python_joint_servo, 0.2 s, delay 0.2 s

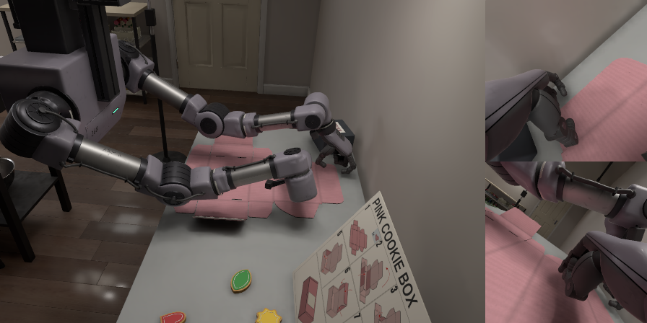R joints 50 -17 57 62 -91 -72, 594 123 836, -6 61 -79, -7 79 61, 0, tips 21 44 80, 20 47 125, 5 44 74, -11 40 66, -27 37 59. L joints 59 -9 48 -6 -77 3, 734 176 814, -12 1 -99, -99 6 12, 30, tips 15 -16 109, 24 -77 110, 5 -44 74, -11 -40 66, -27 -38 59. Torso joints 366. Base. Camera 592 -849 1506, -12 82 -56, 99 16 2
right.servo_j([0.866, -0.304, 0.996, 1.088, -1.582, -1.251])
right.gripper.move(0.000)
right.move_thumb(0.021, 0.044, 0.080)
right.move_index(0.020, 0.047, 0.125)
right.move_middle(0.005, 0.044, 0.074)
right.move_ring(-0.011, 0.040, 0.066)
right.move_little(-0.027, 0.037, 0.059)
left.servo_j([1.025, -0.156, 0.838, -0.108, -1.340, 0.047])
left.gripper.move(0.030)
left.move_thumb(0.015, -0.016, 0.109)
left.move_index(0.024, -0.077, 0.110)
left.move_middle(0.005, -0.044, 0.074)
left.move_ring(-0.011, -0.040, 0.066)
left.move_little(-0.027, -0.038, 0.059)
torso.move(0.366)
base.move(0.000, 0.000, 0.000)

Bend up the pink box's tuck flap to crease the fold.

right.servo_j([0.865, -0.300, 0.970, 1.092, -1.570, -1.275])
right.move_middle(0.005, 0.043, 0.075)
right.move_little(-0.027, 0.038, 0.059)
left.servo_j([1.016, -0.162, 0.824, -0.160, -1.329, 0.129])
left.move_thumb(0.015, -0.015, 0.108)
